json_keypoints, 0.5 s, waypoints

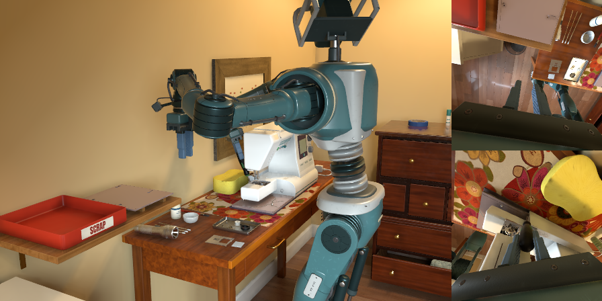R 514 -293 947, -29 -14 -95, 66 -74 -9, 25. L 357 328 1098, 0 0 -100, -1 -100 0, 23. Base. Camera -393 1389 1382, 49 -85 -21, -87 -50 -2
{"right": {"points": [548.7, -276.4, 1060.0, 498.6, -276.7, 948.7, 528.6, -310.3, 944.4]}, "left": {"points": [356.6, 328.2, 1217.9, 356.8, 306.7, 1097.9, 357.0, 350.0, 1097.9]}, "base": [0.0, 0.0, 0.000]}

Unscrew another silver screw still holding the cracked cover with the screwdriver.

{"right": {"points": [549.8, -277.2, 1058.2, 508.0, -286.8, 945.6, 521.5, -301.9, 943.8]}, "left": {"points": [356.3, 328.1, 1218.0, 356.5, 306.6, 1098.0, 356.8, 349.9, 1098.0]}}
